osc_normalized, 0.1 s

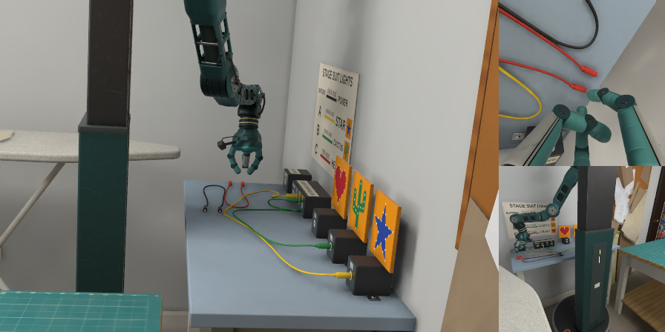R 290 392 49, 4 36 -93, 11 93 36, 30, tips 0 30 106, 17 10 152, -17 10 152. Base. Camera -56 -1554 491, 18 96 -21, 98 -17 7

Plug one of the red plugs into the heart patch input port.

[-0.006, -0.006, -0.019, 0.000, 0.000, 0.000, 0.60, 0.000, 0.000, 0.000, 0.000, 0.000, 0.000, 0.000, 0.000, 0.000, 0.000, 0.000, 0.000]
